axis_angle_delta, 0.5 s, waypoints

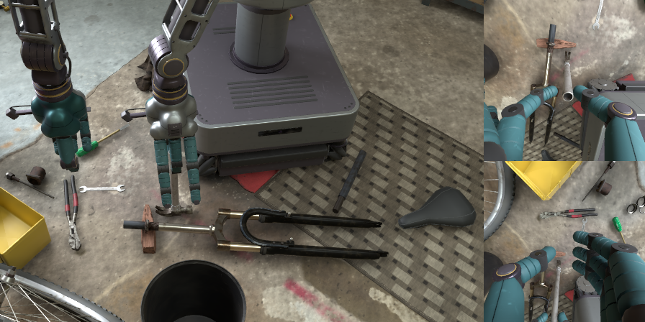R 385 -606 301, -2 0 -100, -100 -1 2, 36, tips 0 -34 232, 37 30 235, 0 31 235, -37 31 235. L 425 -340 293, 0 0 -100, -100 -1 0, 33, tips 0 34 232, 37 -161 209, 0 -27 234, -37 -160 210. Camera 1372 -420 1402, -62 18 -76, 20 98 7

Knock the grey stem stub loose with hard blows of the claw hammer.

right position: 0.0 0.0 0.0; gripper: 3.7; thumb: 0.0 0.0 0.0; index: 0.0 0.0 0.0; middle: 0.0 0.1 0.0; ring: 0.0 0.0 0.0
left position: 0.0 -0.2 0.0; gripper: 2.3; thumb: 0.0 -0.5 0.0; index: 0.0 -0.4 -0.3; middle: 0.0 0.6 0.0; ring: 0.0 -0.4 -0.4
